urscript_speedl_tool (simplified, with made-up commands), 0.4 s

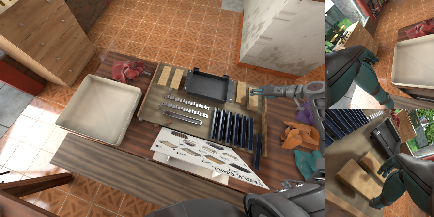R 602 649 351, 11 94 33, -95 0 31, 67, tips 15 6 124, 24 88 125, 6 88 125, -9 40 66. L -528 335 73, 0 100 0, 26 0 -97, 96, tips 15 12 123, 21 -106 124, 4 -106 125, -13 -107 122. Base. Head -15 68. Camera 1562, 0 93 37, 100 0 0

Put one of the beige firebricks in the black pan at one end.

right: speedl(in_tool([0.008, 0.000, 0.012, 0.00, 0.00, 0.00]), a=5)
right: rq_move(76)
right: set_thumb([0.000, 0.000, 0.000])
right: set_index([0.000, 0.000, 0.000])
right: set_middle([0.000, 0.000, 0.000])
right: set_ring([0.000, 0.000, 0.000])
left: speedl(in_tool([0.000, 0.000, 0.000, 0.00, 0.00, 0.00]), a=5)
left: rq_move(0)
left: set_thumb([0.000, 0.000, 0.000])
left: set_index([0.000, 0.000, 0.000])
left: set_middle([0.000, 0.000, 0.000])
left: set_ring([0.000, 0.000, 0.000])
set_base([0.000, 0.000, 0.000])
set_head([0.00, 0.00])
